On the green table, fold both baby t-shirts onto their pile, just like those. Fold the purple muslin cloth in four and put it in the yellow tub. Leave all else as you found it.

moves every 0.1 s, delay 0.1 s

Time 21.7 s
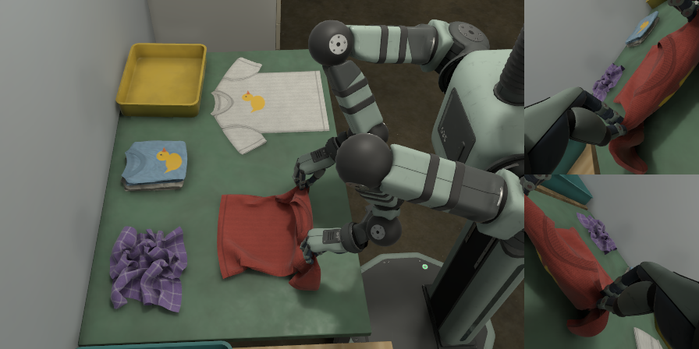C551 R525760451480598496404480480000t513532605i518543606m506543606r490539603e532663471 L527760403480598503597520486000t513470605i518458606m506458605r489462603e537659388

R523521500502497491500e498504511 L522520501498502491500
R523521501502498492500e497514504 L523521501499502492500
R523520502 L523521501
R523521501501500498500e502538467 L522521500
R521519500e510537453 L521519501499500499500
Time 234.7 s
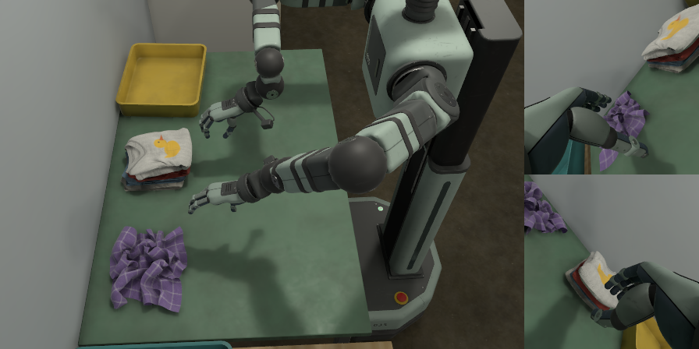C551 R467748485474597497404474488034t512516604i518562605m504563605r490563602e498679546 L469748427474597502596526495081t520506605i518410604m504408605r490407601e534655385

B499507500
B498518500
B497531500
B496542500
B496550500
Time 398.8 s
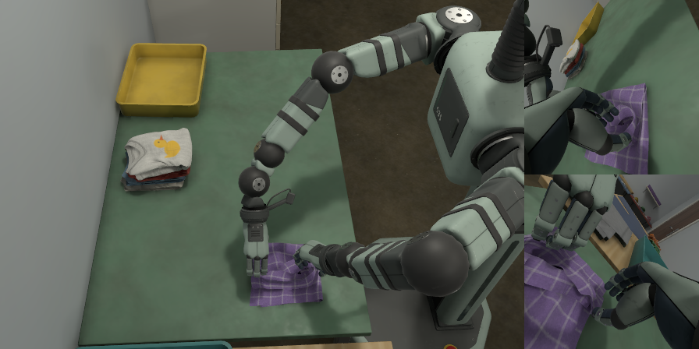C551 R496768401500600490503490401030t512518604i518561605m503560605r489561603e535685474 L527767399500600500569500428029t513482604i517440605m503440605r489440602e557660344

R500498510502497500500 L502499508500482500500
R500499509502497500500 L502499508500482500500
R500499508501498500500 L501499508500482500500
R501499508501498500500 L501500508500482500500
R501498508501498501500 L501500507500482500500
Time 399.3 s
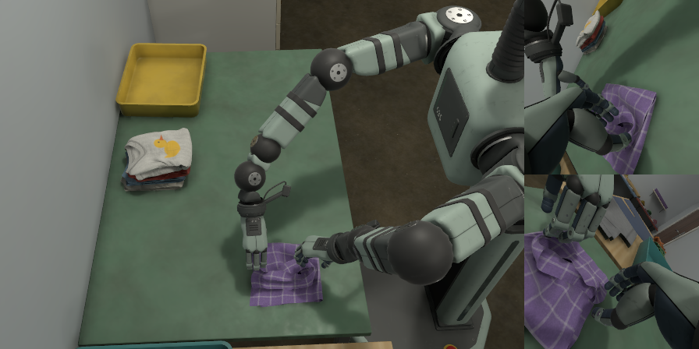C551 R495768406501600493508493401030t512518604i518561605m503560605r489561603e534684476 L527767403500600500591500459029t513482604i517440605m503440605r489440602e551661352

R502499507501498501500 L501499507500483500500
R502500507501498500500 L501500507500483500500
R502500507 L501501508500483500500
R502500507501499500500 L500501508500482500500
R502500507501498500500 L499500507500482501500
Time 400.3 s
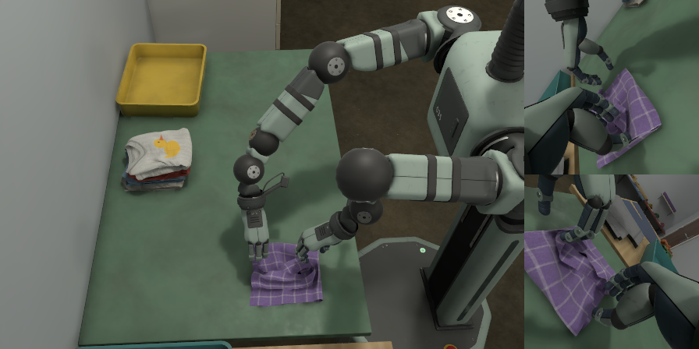C551 R496769413500600497514497401030t512518604i518561605m503560605r489561603e534681479 L526768410500600500598500521029t513482604i517440605m503440605r489440602e537664390

R504502506 L499502507500482501500e500505532
R503502506501499500500 L499502507500482501500e502500533
R504502506 L499503507500482500500e502502525
R504502506501499500500 L499503507500483500500e503502522
R504503505 L499503506500485500500e504501522
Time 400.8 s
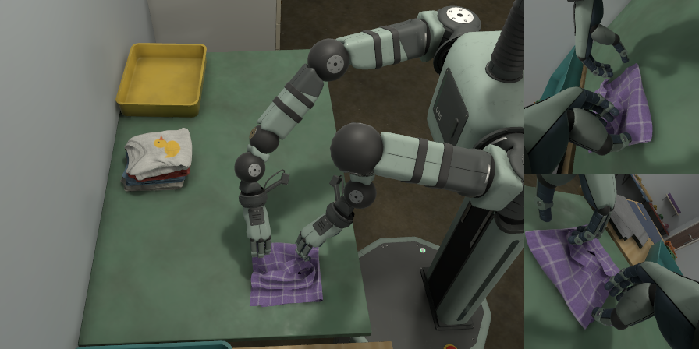C551 R497770416500600498516498401030t512518604i518561605m503560605r489561603e533681480 L525770414499600499587501548029t513482604i517440605m503440605r489440602e538666403

R503502504 L499503505500487500500e503502516
R503501503501500501500 L499502504500490500500
R503501502 L500501503500493500500
R502500501500499500500
L501500501500499501500
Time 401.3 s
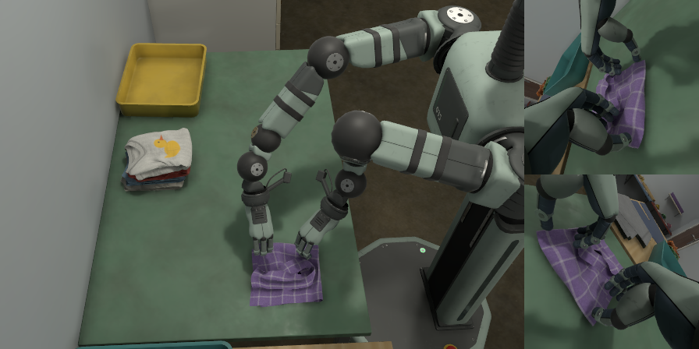C551 R498772418500600500517500401030t512518604i518561605m503560605r489561603e533680480 L524771416499600499575501566029t513482604i517440605m503440605r489440602e539667410

R501499500500500500500
hold
R502499500
R502501500 L501501499
R501503500 L501503500499501500500
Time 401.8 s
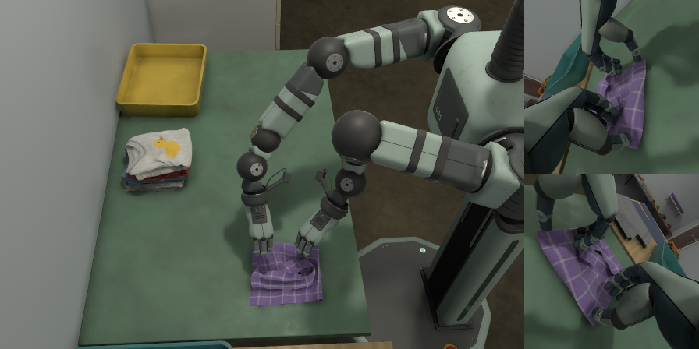C551 R498772418500600499518499402030t512518604i518561605m503560605r489561603e533680480 L524772416498600499574502567029t513482604i517440605m503440605r489440602e539667411

R501506500499500500500 L501506500
R501509500498501500500 L502508501499502501500
R501511501498501500500 L502510501499503502500
R501511500498501500500 L502511501499503502500
R502511500 L502511500499503501500
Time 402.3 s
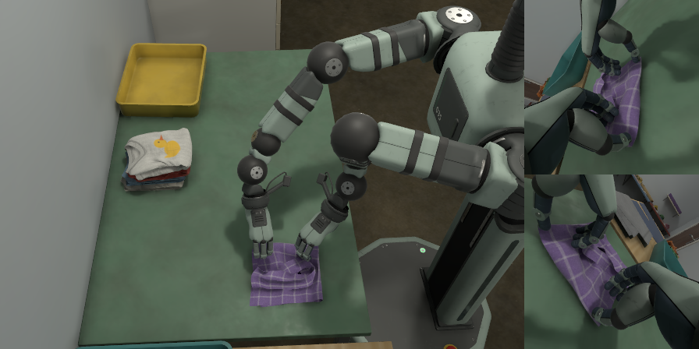C551 R498776417500600497517497401030t512518604i518561605m503560605r489561603e533684480 L524775417497600497576504565029t513482604i517440605m503440605r489440602e539671413

R501510499499500500500 L502510501499502501500
R501507499499500500500 L501507501499502501500t500498500r500503500
R502504500i500501500m500499500r500499500 L501504500t500493499i500503500m500501500r500505500
Rt501505499i500498500m500499500r500495500 L501503500t501490498i500505499m500502499
Rt501508499i500497500m500498500
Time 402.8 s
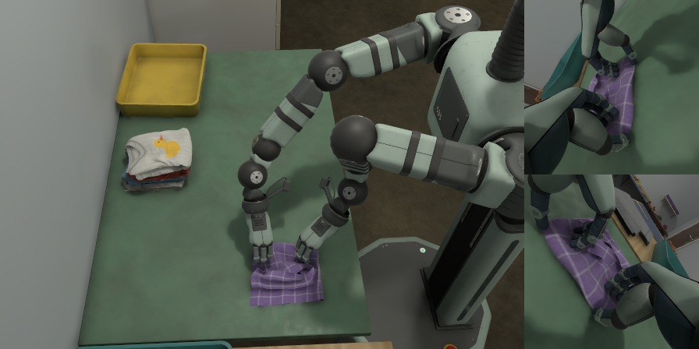C551 R498780417500600495516495401029t512518604i518561605m503559605r489561603e534689480 L525779417495600496579506561028t512481604i517440605m503440605r489442602e539675415

R501502500500500499500 Lt501495500m500503500r500502500
Ri500497500m500498500r500497499 L501502499t500500501i500500501m500501501
Rt500501500i500498500r500497500 Lt500503501r500502500
Ri500499500 Lm500501501r500502500
Rt500499500m500498500r500498500 Lt500503501m500502500r500503500
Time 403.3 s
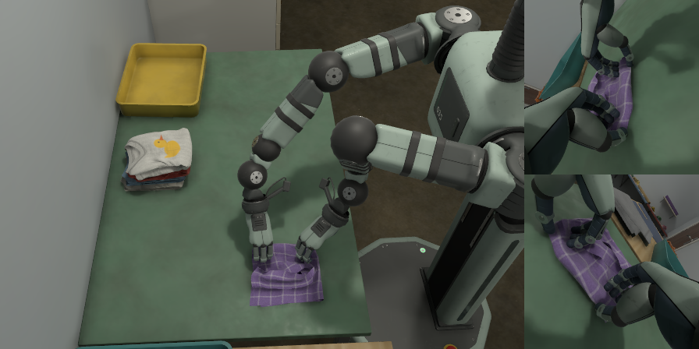C551 R498780417501600495516495401020t513525603i518558605m503558605r489555602e534690480 L524779417495600496579507561018t513474603i517444605m503442605r489445602e539675415

hold
Rt500498500m500499500
Rt500498501
hold
Rt500508499i500496499m500497500 Lt501494499i500504499m500503500
Rt501519494i500489497m500494498r500499500 Lt502483495i500511497m500506498r500501500
Rt503529488i499483495m500491497 Lt503473488i500517494m500510497
Rt503525488i499485495m500491497r500498500 Lt503476489m500509497r500502500
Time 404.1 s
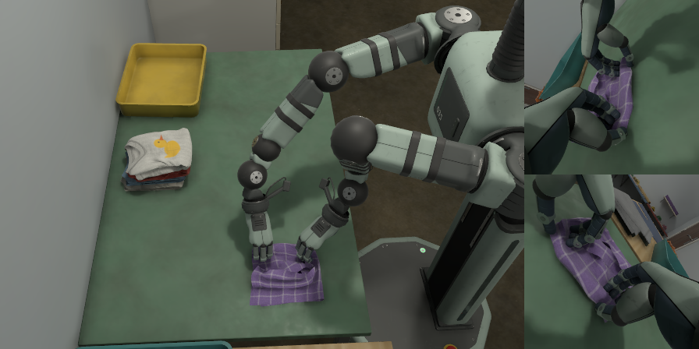C551 R498780417501600495516495401010t513531602i518553604m503554604r489553602e534690480 L524780417495600496579507561006t514467602i517450604m503446604r489448602e539676415

Rr500498500 Li499512495m500508498r500503500
Rt502520490i500486495m501493498r500497500
Rm501493499 Lt502483491i499514495m501507498r500503500
Ri500487496r500497500 Lt502483491r500503500
Rt500517491i500486495m500494498 Lt502482491i500515495m501507498
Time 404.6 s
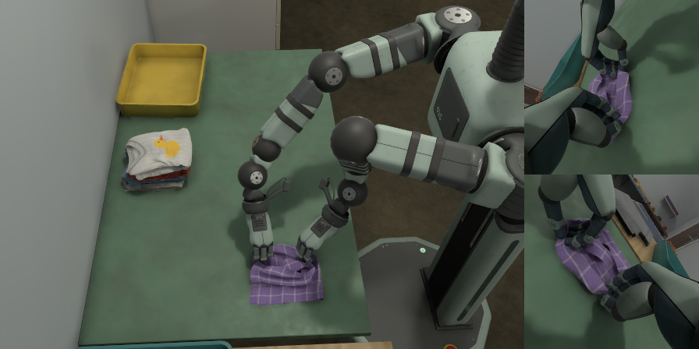C551 R498780417501600495516495401000t517538600i517551603m504549603r489550602e534690480 L524780417495600496579507561000t514462600i517450604m503451604r489451602e539676415

Ri499485495m500493498r500498500 Lt502481490i499516494m500508497r500503500
Rt500518491i499485494r500498500
Ri499484494m500493498r500498500 Lt502481490m500508497r500503499
Rt500519490m500493497r500498500 Lt502480489i498517493
Lm501508497
Ri499483493m501492497r500498500
Rt500520489 Lt501480489r500502500
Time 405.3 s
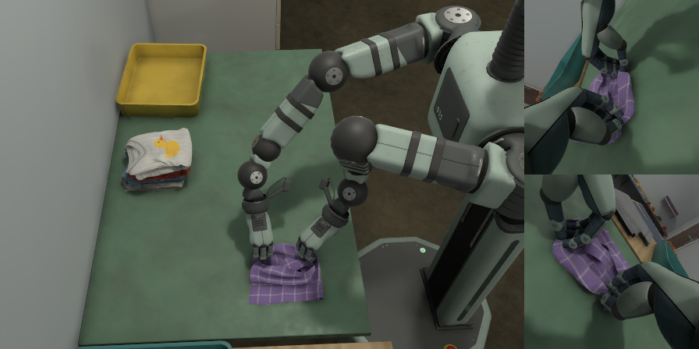C551 R498780417501600495516495401000t517538601i518550605m503548604r489546602e534690480 L524779416495600496579507561000t516460601i523452605m503454604r489456602e539676415

Lm500507497
hold
Ri501482493
hold
hold
Rm499491496r500499500
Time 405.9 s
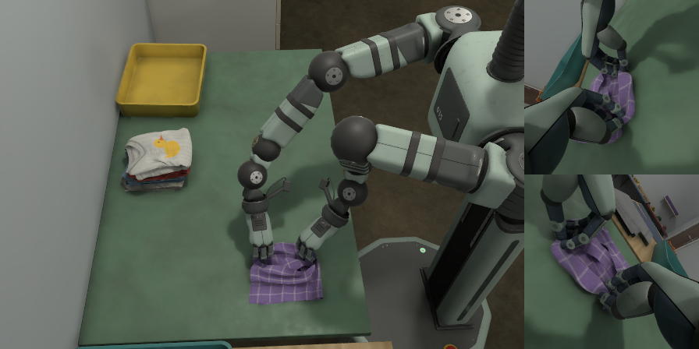C551 R498780417501600495516495401000t519538601i521550605m505547605r489544602e534690480 L524779416495600496578507562000t516460601i525453605m504455604r489457602e539675415

Rt498522488
L502502501
R502499500 L502499500
R501494499 L502494499
R501487498 L502488498
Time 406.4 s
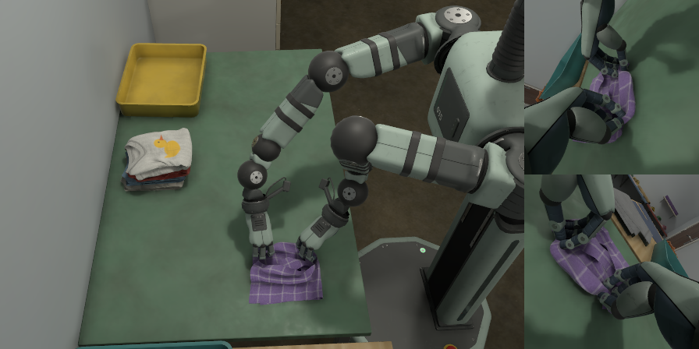C551 R498780417501600495516495401000t519538601i523549605m503547605r489544602e534690480 L524779416495600496579507561000t516460601i525453605m504455604r489457602e539675415

R500480496m501491496r500499500 L501483497t501480489m500507497
R500476496 L501479495t501481489r500501500
R500475496499501500500 L500477494500501500500i492515494
R498477497498503500500 L498478494499502500500t501481489
R497481497497503500500 L497481494497503500500m501507497r500501500
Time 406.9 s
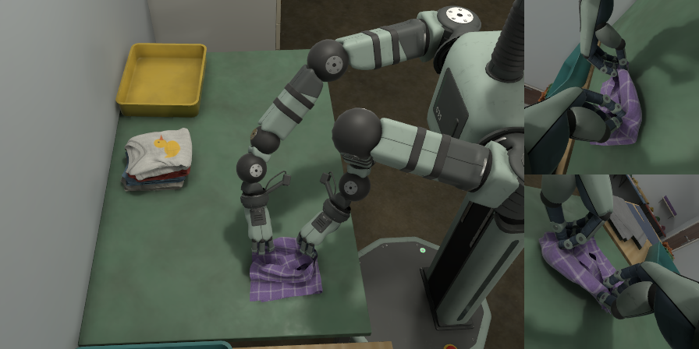C551 R498770415501600495515495401000t520538602i524549605m503547605r489543602e533681481 L524770414495600496579506561000t516457600i525454604m503456604r489458602e540666412

R497486498498503500500 L496486496497503500500t501493496m501503499r500502500
R498491500498503500500e499498505 L497491497498503500500t502496498i496506497
R500495500e499501505 L499495498t502496498m500502499
Re499503502 Lr500498500
Lm500502499
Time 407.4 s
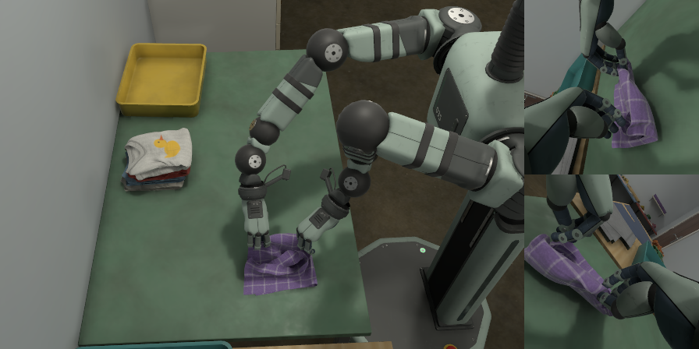C551 R496764414501600491510491401000t519538602i524549605m503547605r489543602e532677483 L522764412495600493582508557000t514445594i520464601m504462602r489460602e540660410

Lt502495497
Lt502498499i497504498m500501500
Lt501505503i497500500m500499501
Lt499512507i499497501m500497502
Lt500517509i501494502m500495503
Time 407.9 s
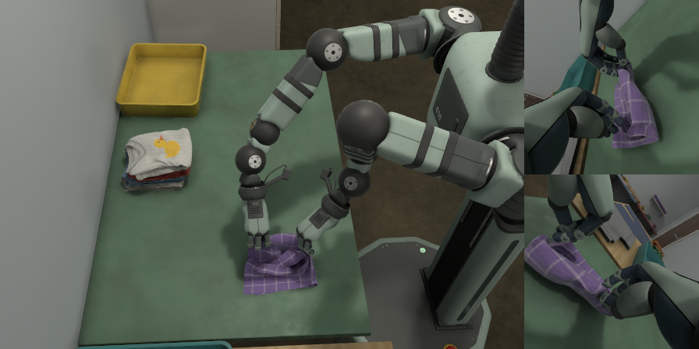C551 R496764414501600491510491401000t519538602i524549605m503547605r489543602e532677483 L522764412495600493582508557000t512446595i518462602m503462602r489458602e540660410

Lt499518509m500494503
R501501501 L502499501t498524510i502490501m499490503r500494501
R501502502500499500500 L503499502501499500500t499529510i502482501m499482503r500485501
R502504503 L503500502501498500500t497538510i503479501m499478503r500483500
R502506504501499500500 L503500503501497501500t498536508i503479502m499482502r501483499
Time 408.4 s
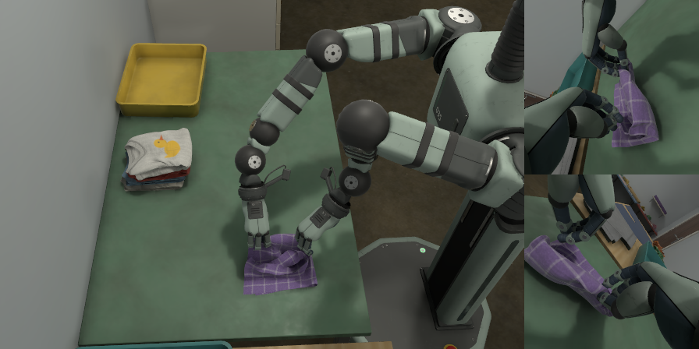C551 R496765414501600491511491401000t519538602i524549605m503547605r489543602e532678483 L523764413495600494581508558000t512454600i520453602m503453604r489449603e540660410

R502508504501498500500 L504500504502496501500t499524502i501486500m501487500
R502509504501497500500 L505501504502496500500t501509499i499494500
R502509504501498500500 L504501504501497500500i498498501m501496500
R502509504501498501500 L502502504501497500500t501501499i497500501
R502509504501498501500 L501502504500496500500
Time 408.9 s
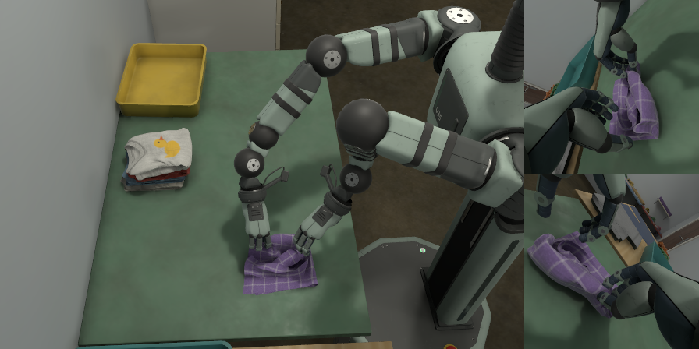C551 R496769416501600493515493401000t519538602i524549605m503547605r489543602e532681483 L524764415495600495577507563039t511486606i520435604m503436605r490435602e541661411

R502509503501498500500 L501503504500496500500t501500499
R502509503501498500500 L501504504500497501500
R502510503501497500500 L501505504500497501500t501500499i499500501
R502508503t498523488 L501506503500497500500
R502507502500498500500 L501505503500498500500t501500500
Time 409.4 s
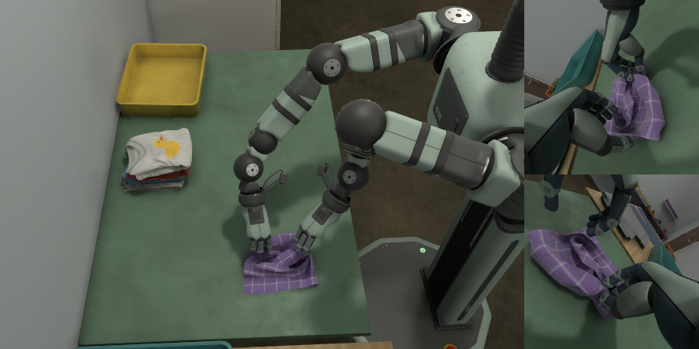C551 R497775418501600494519494402000t520538602i524549605m503547605r489543602e533686482 L524767417495600495573507568038t512486605i518435605m503435605r490435602e541664414

R502505502i493482492m501491495 L501504502500499500500
R502503501501499500500m501490495r500499500 L501503502500499500500
hold
R502500500
Rt497523487
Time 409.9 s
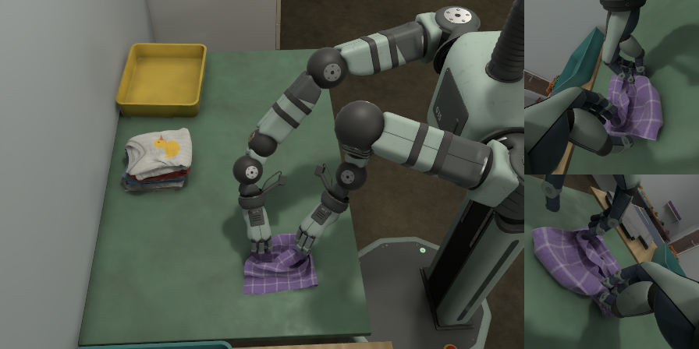C551 R497777419502600495521495402000t520538602i524550606m503547605r489542602e533688481 L524769418495600495572507569038t513486605i518435605m503435605r490435602e541666415

hold
hold
L500500502500499500500t500498500i500501500r500501500
R501499500500499501500 L500501504t500494499i500503500m500501500
R501499501500498501500 L499502508500498500500t500499500i500502500
R501500501500497500500 L497503510500497501500
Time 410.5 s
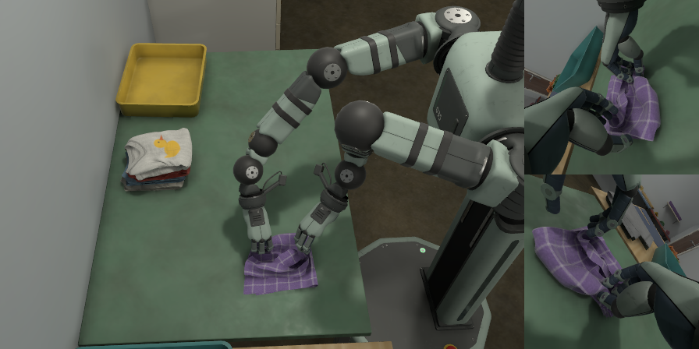C551 R497777419501600495522495403000t520538602i524550606m503547605r489542602e533688481 L523769419495600495570507571034t513483604i518437605m503436605r490436602e541667417

R502500501500496500500 L497505510500496501500t500502500m500501500
R502500501500496500500 L497506509499496500500
R501499501500497500500 L497507507499497500500
R502500501500497500500 L498509505500498500500
R501500501500497500500 L499511503500498500500
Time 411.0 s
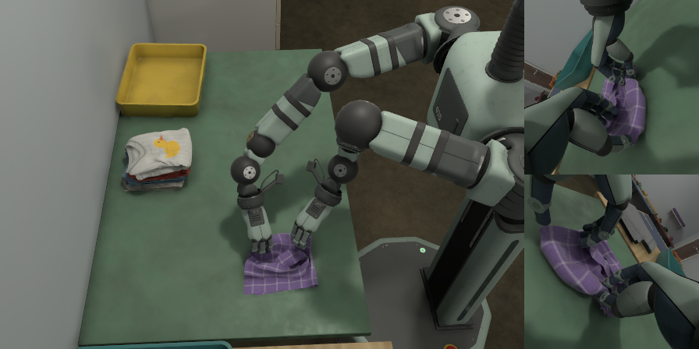C551 R497777419501600495528495404000t520538602i524550606m503547605r489542602e534690481 L521773424495600494566508575035t513485604i518437605m503437605r490436602e542671421

R501500501500497500500 L498512502500498500500
R501500500500498500500 L499512501
R501500500500498500500 L499511501500499501500
L500508501
R502500501500499500500 L500506500
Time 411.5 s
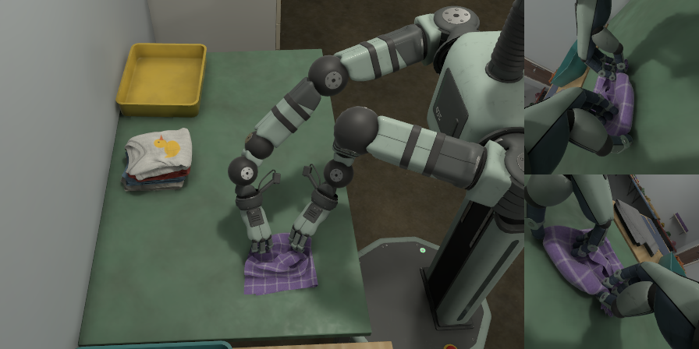C551 R497778419502600495532495405000t520538602i524550606m503547605r489542602e534693480 L520779425495600494564508576035t512485604i518437605m503437605r490436602e542676422

hold
hold
hold
Lt501500501
hold
L502503500500500500500t501497501i500504500m500503500r500503500
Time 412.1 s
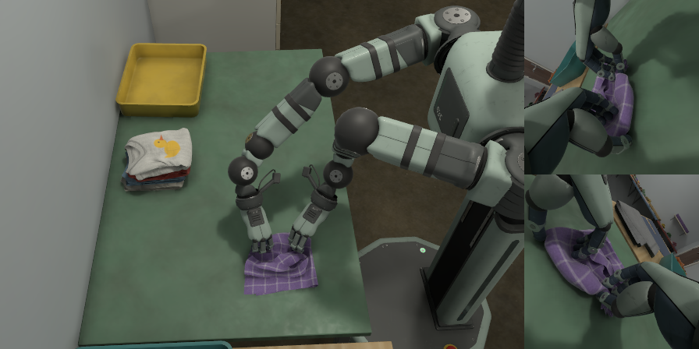C551 R497778420502600495533495406000t520538602i524550606m503547605r489542602e534693480 L520779425495600494564508576035t512485604i518437605m503437605r490436602e542677422

Lt501495500i500505500m500505500r500505500
L501503499i500505500
Lt501495500i500506500m500505500r500504500
Li500506500m500505500r500504500
Li500506500m500505500r500504500
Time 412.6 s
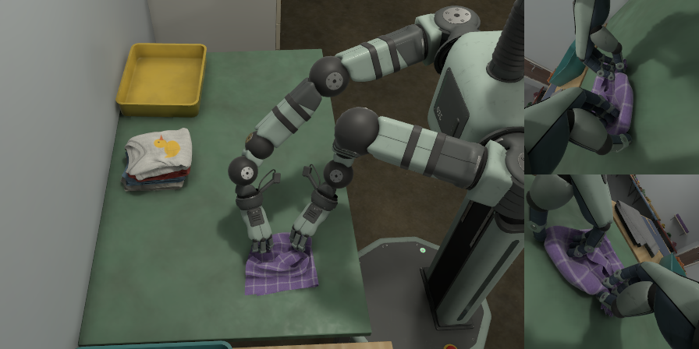C551 R497778420502600495533495406000t520538602i524550606m503547605r489542602e534693480 L520779425495600495564507576026t512483605i518445606m503443605r490442602e542677422

Lt501494500i500506500m500505500r500504500
Lt501493500i500506500m500505500r500504500
Li500506500m500505500r500504500
Lt501491500i500507500m500505500r500504500
Lt501490499i500507499m500505500r499504500
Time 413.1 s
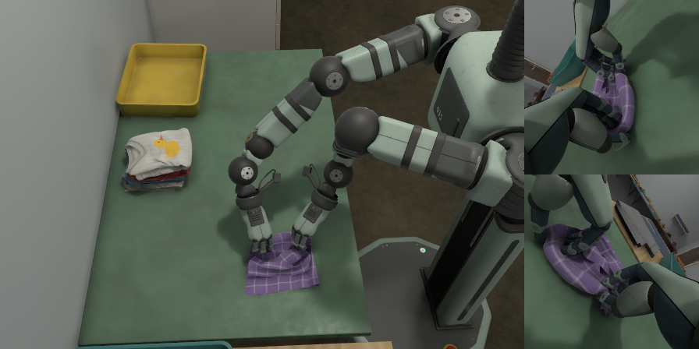C551 R497778420502600495532495406000t520538602i524550606m503547605r489542602e534693480 L520779425495600495564507576019t512482605i518452606m503450605r490448602e542677422

Lt501489499i500508499m500505500r499504500
Lt501489499i500507498m500505500r500504500
Lm500506500r500505500
Lt500491499i500504499m500506500r500505500
Lt500490499m500506499r500505500
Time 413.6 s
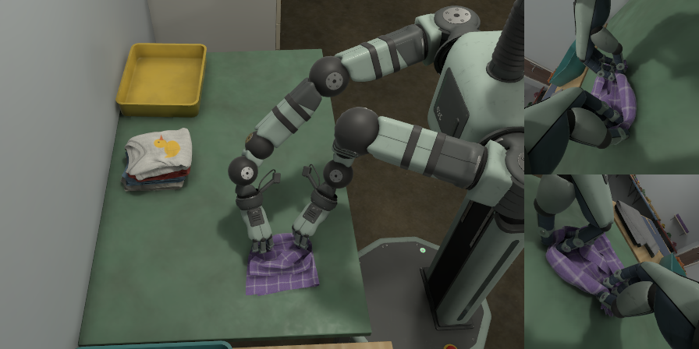C551 R497778420502600495533495406000t520538602i524550606m503547605r489542602e534693480 L520779425495600494564508576005t513475606i518459605m503456606r489454602e542677422

Lt500490497i499502499m500503498r500506500
Lt501477492i498510496m501507497r500506500
R501499500 Lt503466484i497517491m501511494
Lt503463482i498519490m501512494
hold
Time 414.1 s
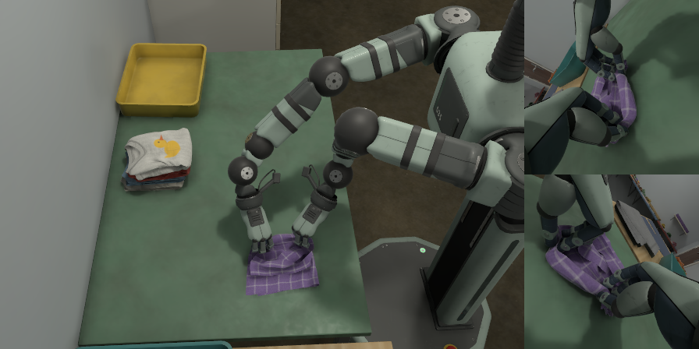C551 R497778420502600495533495406000t520538602i524550606m503547605r489542602e534693480 L520779425494600494564508576000t514472605i517460605m504460605r489461603e542677422

hold
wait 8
R501496499t497520490i493484493m501491496 L502499499t503468485i498518491m500509495
R501492498t496517491i493485494m501492496 L503494499t502471487i498516492
R501488498t496515493i494486495m500493497 L503487498t502473488i498515493m500508496
R501483497500501500500t497513494m500495498 L504480496500501500500t501475489i498514493
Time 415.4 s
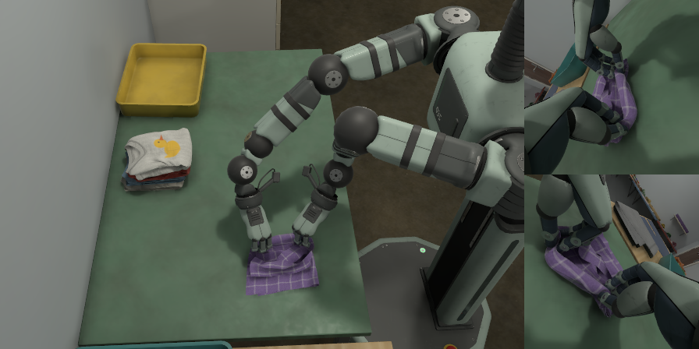C551 R497775419502600495533495406000t518538602i518551606m504545604r489542602e534691480 L520777424495600494564508576000t514471605i518459605m506459606r489462602e542675422

R500478497500502500500 L503475495500502500500t501476490i498514494m498507496
R500474496499503500500t497512495i499486495 L502472494500502500500t501477490i498513494
R500472495498503500500r500499500 L501471493498503499500t500477491m498507496
R499470495497504500500i499487495 L501470491497504499500t501478491
R499470497497505500500t497512495 L500471492497505500500
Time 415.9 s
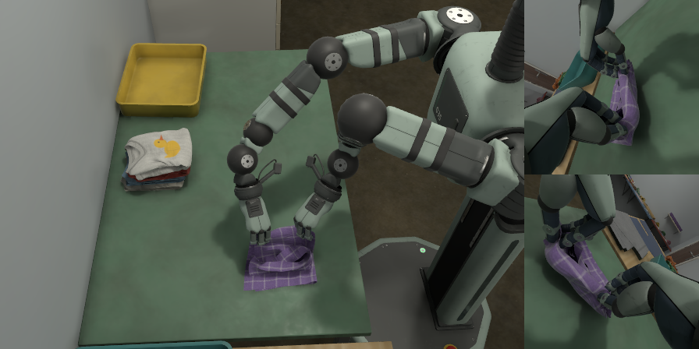C551 R496764417502600493529493404000t518538603i518550606m503544605r489541602e533681482 L520764421495600493567509573000t513470605i516458605m504460606r489462602e542664418

R499471499497506500500 L500473494497506500500e508473498
R499472501496508500500 L499474498496508500500t502479492e510473501
R497473505496510500500 L498474500496510500500i501513494
R496475510496513500500 L497475501496512500500
R495476513497515500500t497511495 L496476500497515500500
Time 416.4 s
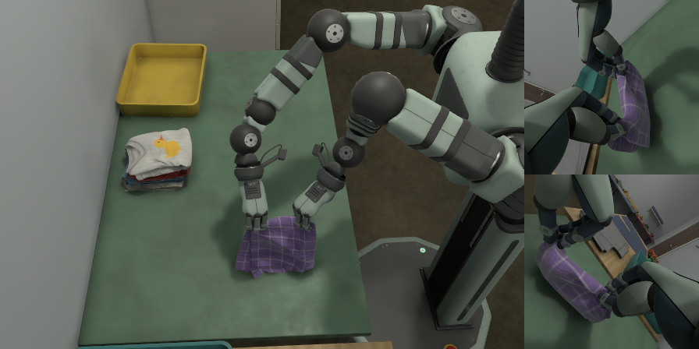C551 R494748418500599486511486402000t518538603i517550606m503544605r489541602e533665490 L519748419493599487579513560000t513470605i514457605m504460606r489462602e547648416

R496477516497516500500 L496478501497517500500
R497479517497517501500e504480526 L495480501497517500500
R499484517497517501500e505483525 L495485501497516500500
R499488516497516501500 L495488501497516501500
R500492515497515501500 L495491501497516501500
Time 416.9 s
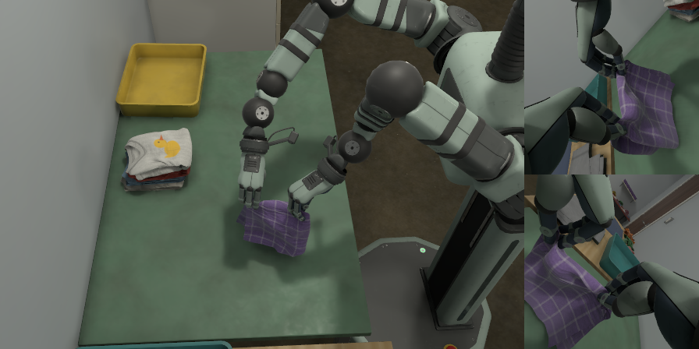C551 R492739427494598482481481404000t518538603i517550606m503544605r489541602e535653502 L515739420489598484593516533000t513470605i514457605m504460606r489462602e551639410

R501494515498515501500 L494493501498515501500
R501494514498515501500 L494495502498515501500i502513495
R501494514498515501500 L494495502498515502500
R502495514498514501500 L494494503498515502500
R502495515498515501500m500496498 L493494504498515502500
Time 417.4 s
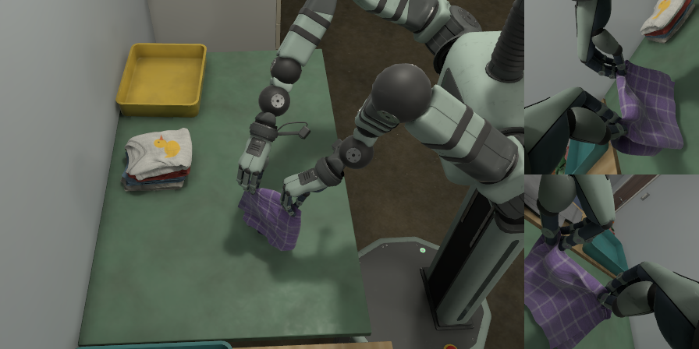C551 R491736435487597480456477413000t518538603i517550606m503544605r489541602e539648510 L511736421482597484598519505000t514470605i516458605m504460606r489462602e551635403

R502495515498515501500 L493495505499515501500t501479492
R502496514499515501500 L494496506499515501500
R502497514499515501500 L493496506499515501500
R502496514499515502500 L493497506498515501500
R502496515499515502500 L493497507499515502500
